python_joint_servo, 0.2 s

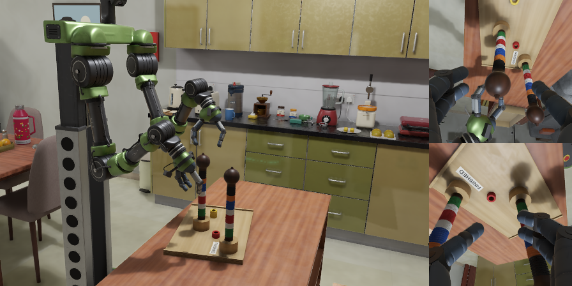R joints 20 4 125 10 -85 -158, 520 -299 1030, 19 34 -92, -87 50 0, 42, tips 0 -30 145, 12 29 147, -12 29 147. L joints -34 26 119 -10 -100 -138, 515 -102 1151, 3 -39 -92, 100 9 0, 79, tips 0 49 145, 12 -48 146, -12 -47 146. Torso joints 678. Camera 922 -1560 1547, -24 94 -25, 97 26 3
right.servo_j([0.341, 0.071, 2.188, 0.179, -1.487, -2.757])
right.gripper.move(0.042)
right.move_thumb(0.000, -0.030, 0.145)
right.move_index(0.012, 0.029, 0.147)
right.move_middle(-0.012, 0.029, 0.147)
left.servo_j([-0.596, 0.457, 2.068, -0.174, -1.748, -2.407])
left.gripper.move(0.079)
left.move_thumb(0.000, 0.049, 0.145)
left.move_index(0.012, -0.048, 0.146)
left.move_middle(-0.012, -0.047, 0.146)
torso.move(0.678)

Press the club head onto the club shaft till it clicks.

right.move_thumb(0.000, -0.029, 0.145)
left.servo_j([-0.591, 0.460, 2.075, -0.172, -1.760, -2.414])
left.gripper.move(0.080)
left.move_middle(-0.012, -0.048, 0.146)
